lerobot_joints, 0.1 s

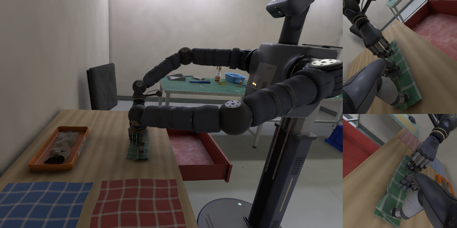R joints 89 29 -127 60 -23 48 88, 603 -167 823, 0 1 -100, 3 100 1, 57, tips 15 11 125, 21 83 126, 4 82 125, -12 83 121, -27 86 109. L joints 69 14 -84 52 109 -59 -67, 607 12 824, 0 -1 -100, 3 100 -1, 57, tips 15 -11 124, 21 -83 125, 4 -83 125, -13 -83 122, -28 -85 109. Torso joints 697. Base. Camera 650 769 1279, -19 -91 -36, -98 17 9
{"right_j1.pos": 88.8, "right_j2.pos": 28.8, "right_j3.pos": -127.4, "right_j4.pos": 59.8, "right_j5.pos": -23.1, "right_j6.pos": 48.3, "right_j7.pos": 88.1, "right_grip.pos": 59, "right_thumb_x.pos": 14.8, "right_thumb_y.pos": 10.5, "right_thumb_z.pos": 124.5, "right_index_x.pos": 21.3, "right_index_y.pos": 82.8, "right_index_z.pos": 125.6, "right_middle_x.pos": 3.9, "right_middle_y.pos": 82.4, "right_middle_z.pos": 125.5, "right_ring_x.pos": -12.4, "right_ring_y.pos": 83.4, "right_ring_z.pos": 121.3, "right_little_x.pos": -27.4, "right_little_y.pos": 85.5, "right_little_z.pos": 109.3, "left_j1.pos": 69.3, "left_j2.pos": 14.5, "left_j3.pos": -83.8, "left_j4.pos": 51.7, "left_j5.pos": 108.7, "left_j6.pos": -59.4, "left_j7.pos": -67.4, "left_grip.pos": 59, "left_thumb_x.pos": 15.3, "left_thumb_y.pos": -10.9, "left_thumb_z.pos": 124.2, "left_index_x.pos": 21.5, "left_index_y.pos": -82.7, "left_index_z.pos": 125.5, "left_middle_x.pos": 3.9, "left_middle_y.pos": -82.8, "left_middle_z.pos": 125.5, "left_ring_x.pos": -12.7, "left_ring_y.pos": -83.3, "left_ring_z.pos": 121.7, "left_little_x.pos": -27.8, "left_little_y.pos": -85.0, "left_little_z.pos": 109.3, "t1.pos": 697.5, "forward.pos": 0.0, "left.pos": 0.0, "turn_left.pos": 0.0}

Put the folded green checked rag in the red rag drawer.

{"right_j1.pos": 88.1, "right_j2.pos": 28.5, "right_j3.pos": -127.2, "right_j4.pos": 59.1, "right_j5.pos": -23.0, "right_j6.pos": 48.4, "right_j7.pos": 87.7, "right_grip.pos": 60, "right_thumb_x.pos": 14.7, "right_thumb_y.pos": 10.8, "right_thumb_z.pos": 125.0, "right_index_x.pos": 21.3, "right_index_y.pos": 83.5, "right_index_z.pos": 125.7, "right_middle_x.pos": 3.9, "right_middle_y.pos": 82.4, "right_middle_z.pos": 125.4, "right_ring_x.pos": -12.4, "right_ring_y.pos": 83.5, "right_ring_z.pos": 121.3, "right_little_x.pos": -27.4, "right_little_y.pos": 85.5, "right_little_z.pos": 109.3, "left_j1.pos": 69.0, "left_j2.pos": 13.4, "left_j3.pos": -83.4, "left_j4.pos": 49.2, "left_j5.pos": 108.9, "left_j6.pos": -59.7, "left_j7.pos": -68.9, "left_grip.pos": 59, "left_thumb_x.pos": 15.5, "left_thumb_y.pos": -10.9, "left_thumb_z.pos": 124.2, "left_index_x.pos": 21.5, "left_index_y.pos": -82.9, "left_index_z.pos": 125.5, "left_middle_x.pos": 4.0, "left_middle_y.pos": -82.9, "left_middle_z.pos": 125.5, "left_ring_x.pos": -12.7, "left_ring_y.pos": -83.0, "left_ring_z.pos": 121.6, "left_little_x.pos": -27.7, "left_little_y.pos": -85.0, "left_little_z.pos": 109.3, "t1.pos": 697.5, "forward.pos": 0.1, "left.pos": 0.0, "turn_left.pos": 0.0}
